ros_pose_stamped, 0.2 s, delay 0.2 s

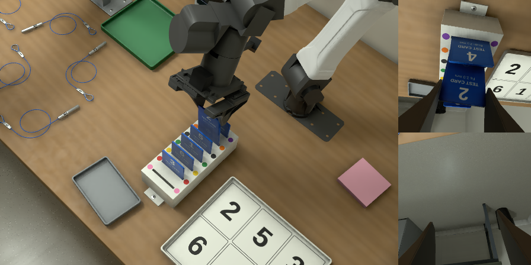R 596 -297 128, 46 0 -89, -3 100 -1, 75. L 269 224 122, 42 7 -91, 1 100 8, 53. Camera 672 497 874, -40 -30 -86, -68 73 6
right_pose: {position: {x: 0.5957, y: -0.2971, z: 0.1283}, orientation: {x: -0.017, y: 0.972, z: -0.003, w: 0.234}}
right_gripper: {position: 0.0750}
left_pose: {position: {x: 0.2694, y: 0.2244, z: 0.1216}, orientation: {x: 0.012, y: 0.976, z: 0.038, w: 0.212}}
left_gripper: {position: 0.0530}

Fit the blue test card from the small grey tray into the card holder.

right_pose: {position: {x: 0.5956, y: -0.2973, z: 0.1282}, orientation: {x: -0.017, y: 0.972, z: -0.003, w: 0.234}}
left_pose: {position: {x: 0.2680, y: 0.2296, z: 0.1177}, orientation: {x: 0.002, y: 0.976, z: 0.006, w: 0.216}}
left_gripper: {position: 0.0484}
